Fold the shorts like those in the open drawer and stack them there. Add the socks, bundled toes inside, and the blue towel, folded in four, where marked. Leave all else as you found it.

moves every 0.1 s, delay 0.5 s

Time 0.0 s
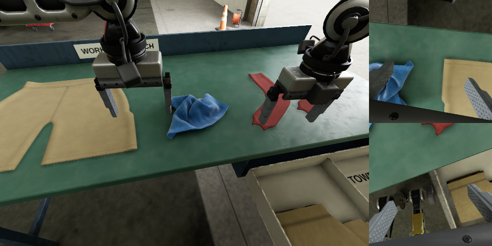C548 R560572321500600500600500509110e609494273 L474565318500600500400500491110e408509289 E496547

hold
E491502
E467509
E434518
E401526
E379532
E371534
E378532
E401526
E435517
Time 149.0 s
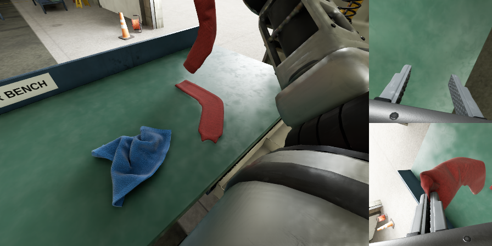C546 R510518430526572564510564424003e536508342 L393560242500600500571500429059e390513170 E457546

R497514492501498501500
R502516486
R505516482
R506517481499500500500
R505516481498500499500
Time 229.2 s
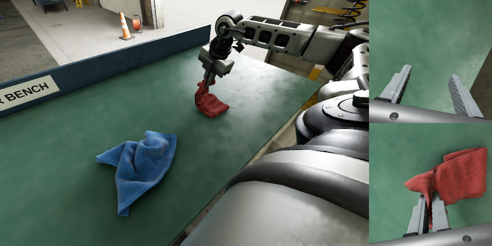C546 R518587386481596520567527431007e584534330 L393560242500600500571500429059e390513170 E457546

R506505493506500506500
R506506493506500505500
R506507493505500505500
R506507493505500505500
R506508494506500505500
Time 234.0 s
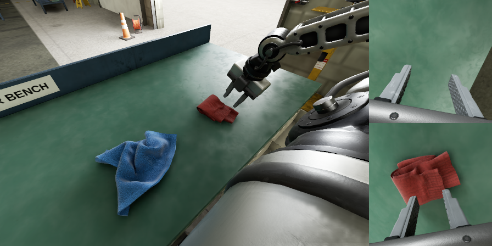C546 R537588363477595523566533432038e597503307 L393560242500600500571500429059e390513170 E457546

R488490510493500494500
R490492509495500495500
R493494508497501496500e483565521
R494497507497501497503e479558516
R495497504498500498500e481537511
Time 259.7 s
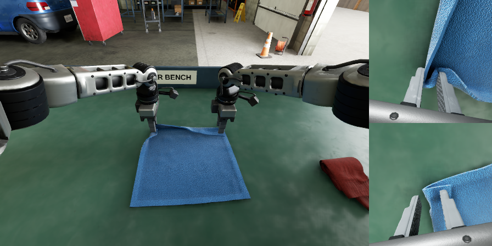C542 R531608364500600502502502400031e572534306 L468608364500600502501502400032e430535304 E500541

R500488507504500500504 L495488507504500500504
R500485505504500500500 L495485505503500500500
R500484503 L497484504502500500500
R500485500499501500500 L499485500499500500500
R499487497496500500504 L500487497496500500504
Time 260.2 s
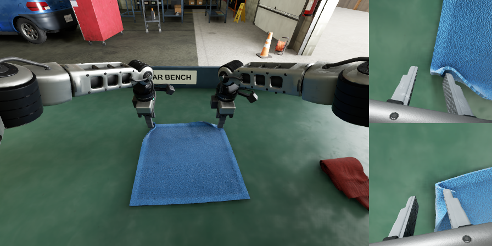C542 R531606372500599515502515401040e571533306 L464606371500599515501515401040e428534303 E500541

R499487494494500500500 L500487494495500500500
R499487492494500500500 L500487492494500500500
R498489491495500500500 L500489491494500500500
R498491491495500500500 L500491491495500500500
R499493493496500500500 L500493492497500500500
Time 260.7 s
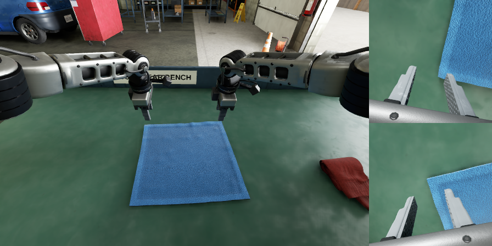C542 R531598374500598519501519402044e572529306 L462598374500598519501519402044e426530303 E500541

R499495495498500500503 L500495494498500500500
R499498497499500500500 L500498497
R500499499
hold
hold
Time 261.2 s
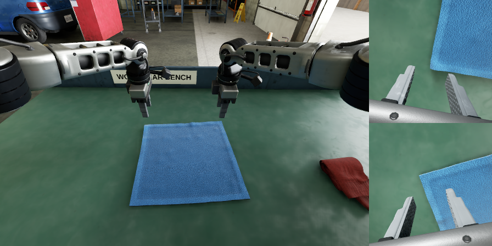C542 R531591370500600508501508400048e571526306 L462591369500600508501508400048e426527303 E500541

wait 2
R500506500499499500500 L501505498499500500503
R499512500 L502512497498499500500
R498518500498498500500 L502518495498498500500
R498522499498497500500 L503521494498497500500
R498523499498497500500 L503522493498497500500
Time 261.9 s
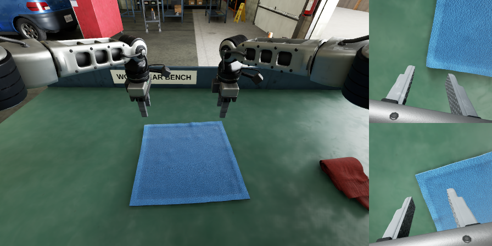C542 R530590369500600507501507400051e571526306 L462590368500600507501507400048e426526302 E500541

R499522500497498500503 L503522493498497500500
R498520500497498500500 L503520494498498500503
R498517499 L503517496498498500500
R499512499499499500500 L502512497
R500508500499499500500 L501508497499499500500
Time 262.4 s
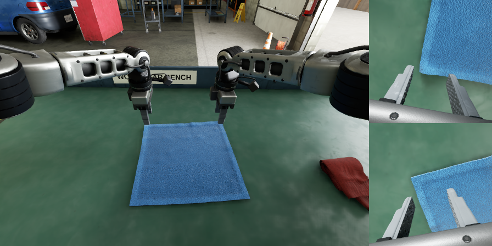C542 R530599368500600504505504400051e569530307 L464599366500600504505504400051e427530303 E500541

R500505500 L500504498
hold
hold
hold
R500501500 L500501501
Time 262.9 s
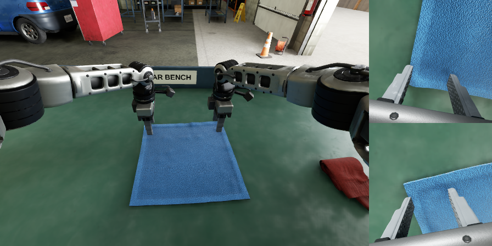C542 R529608368500600500508500400054e564536307 L465608363500600501508501400054e428535303 E500541

R500502500 L500502501
R500503500
R500503500 L500501500
R500503500 L500501499
R500504500 L500502499
R499504500500500500497
R499504500500500500492 L500501501500500500493
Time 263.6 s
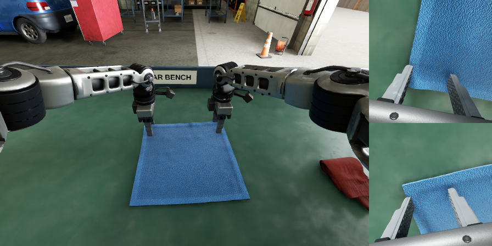C542 R529609368500600500508500400054e564538307 L465609363500600500509500400054e428536303 E500541

hold
hold
L500501500
R500504499500500500493 L500502500500500500493
hold
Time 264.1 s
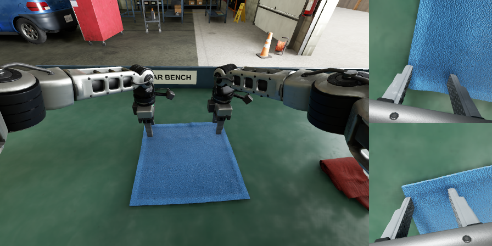C542 R529611369500600500508500400051e563538307 L465610363500600500509500400054e428536303 E500541

R500504500500500500494 L500501500500500500493
hold
L500501501
L500502501
R500504499499500500493 L500502500499500500493
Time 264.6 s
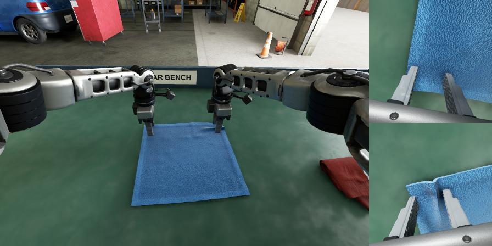C542 R529611369500600500508500400039e563539307 L465610363500600500509500400040e428537303 E500541

hold
L501502500500500500500
hold
R500504499500500500493 L500503500500500500493
hold
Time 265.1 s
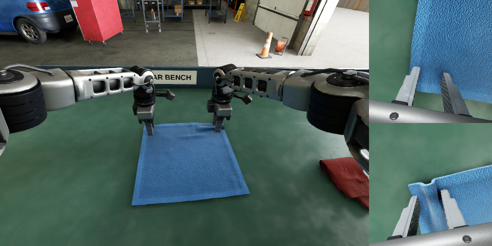C542 R529611369500600500508500400034e563539307 L465610363500600500509500400033e428537304 E500541

hold
hold
R501504500499500500493 L500503500500500500493
hold
R500504499500500500495 L500503500499500500495
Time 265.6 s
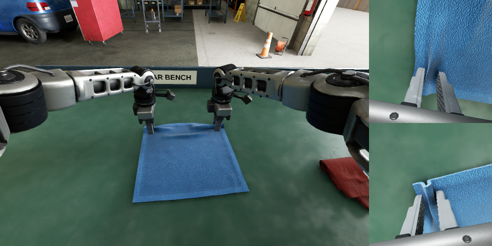C542 R529611369500600500508500400020e563539307 L465611363500600500509500400019e429537304 E500541

hold
L500503500500500500500
hold
hold
hold
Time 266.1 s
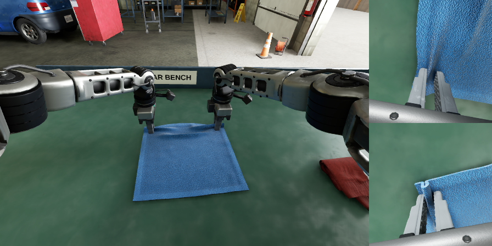C542 R529611369500600500508500400007e563539307 L465611363500600500509500400008e429537304 E500541

R501505500
hold
L500504500
hold
R500504499
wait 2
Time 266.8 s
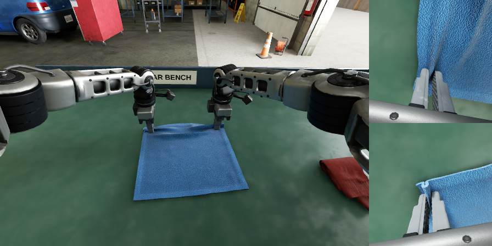C542 R529611369499600500508501400007e563539308 L465611363500600500509500400008e429537304 E500541

R500505499 L500503500
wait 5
L500504500
hold
hold
L500503500
hold
hold
hold
L500504500
hold
hold
hold
L500503500
hold
hold
L500504500
hold
hold
hold
L500503500
hold
hold
L500504500
hold
hold
L500503500
hold
hold
L500504500
hold
hold
L500503500
hold
hold
L500504500
hold
hold
hold
R501501499499499499500 L500499500
R501496499 L500495500
R500490499 L500490499501500500500
R500485498501500500500 L500485498502500500495
R500483496503500500495 L500483496502500500500
R501484494503500500500 L501483493502500500500
R501484492503500501500 L500484491503500501500
R501485491503500501500 L500485490503500501500
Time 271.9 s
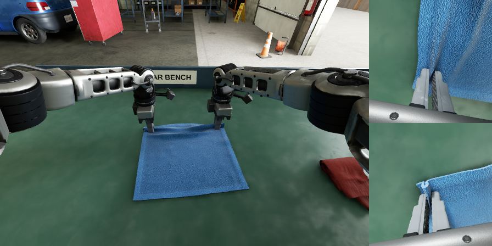C542 R529610368501600500509500400007e563538307 L465610363500600500509500400007e428536303 E500541

R501487490503499500500 L501487490503500500500
R500489490503499500500 L501489490503500500500
R501489490504500500500 L501489489504499500500
R502489490504500500500 L501490488504499500500
R501490488504500501500 L501490487504500500500
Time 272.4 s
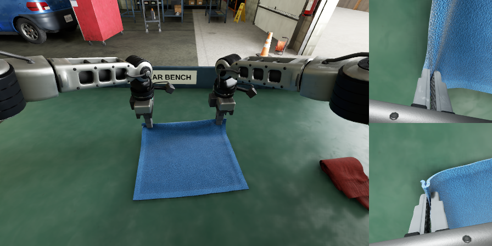C542 R529601366500600504509504401005e571531306 L466601360499600505509505400004e422530302 E500541

R501490487504499501500 L501490486504500501500
R501490486504499500500 L501490485504500501500
R501491486505500500500 L501491484504500500500
R501493486505500500500 L501492484504499500500
R502494486504500500500 L501494484504499501500
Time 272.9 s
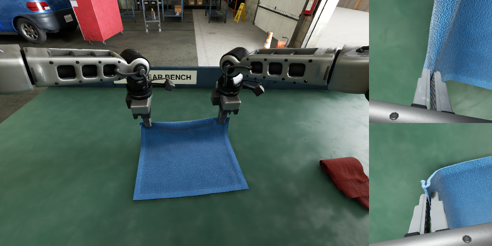C542 R530595360500599511510511401005e580525304 L466594354499599511510512401004e415525299 E500541

R502495486504500501500 L501495485505500501500
R501496486504499501500 L501497485505500500500
R501499485505499500500 L501499485505500500500
R501500486505500500500 L502500485505500500500e496494496
R501501486505500501500 L502502485505499501500
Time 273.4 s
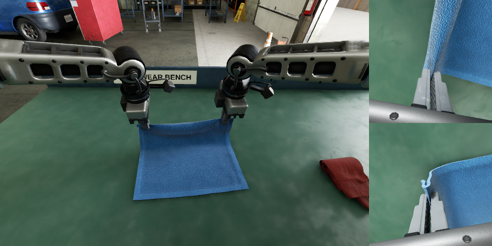C542 R531590352499598519510519402004e588521299 L467589345498598519510519402004e410520295 E500541

R501503485505500501500e509496493 L501503484505499501500
R502505485506500500500 L501504484505500500500
R501505486506499500500 L501505484505500500500
R501505486505499501500 L501506484505500501500
R502506486505500501500 L501506485506500501500
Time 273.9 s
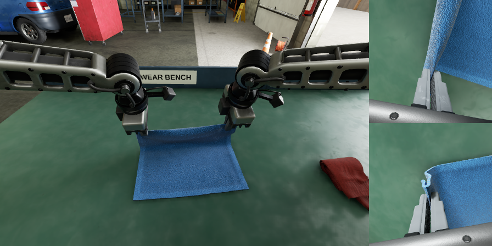C542 R532588344498596527511528404004e595519295 L468588337497596528510528405004e406517292 E500541

R502507486505500500500 L501507485506499501500
R501507487505500500500 L501507486505499501500
R501507488505500500500 L501507487505500500500
R501508488505499500500 L501508487504500500500
R501510489505499501500 L501509487504500501500
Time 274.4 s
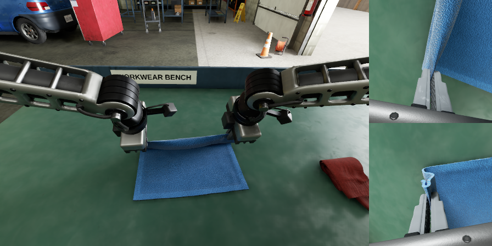C542 R532590336496593537511537408004e600519292 L469590328496593537510537408004e404517291 E500541

R501511490504500501500 L501510488504500501500
R501512489504500500500 L501512489504500500500
R501512490504500500500 L500513490504499500500
R501512492503500500500 L501512491503500501500e509507506
R501511494503500500500 L501511493503500501500e508505506
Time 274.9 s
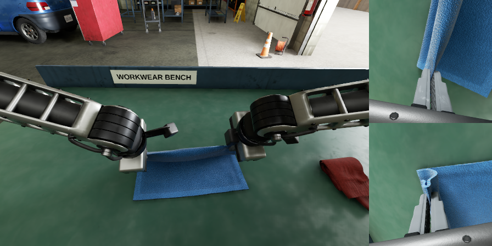C542 R533594329495589545511546412004e603522290 L470594320495589546511546412004e405519292 E500541

R500508495 L500508495
R500505496502500501500 L500506496502500500500
R500503498 L500503498
hold
hold
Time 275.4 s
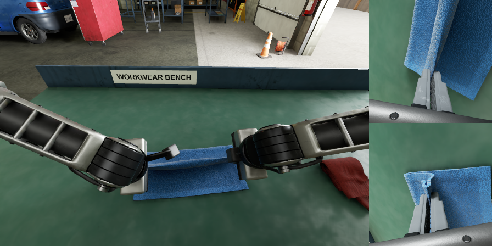C542 R534601323494586551511552415004e604527290 L470600314493585552510552415004e409524295 E500541

R500502500499500499500 L500502499498500500500
R500503499497499499500 L500504498497499500500
R500505497495499500500 L500506497495499499500
R500506497495500500500 L501507496494500499500
R500506497495500499500 L500506496495500499500
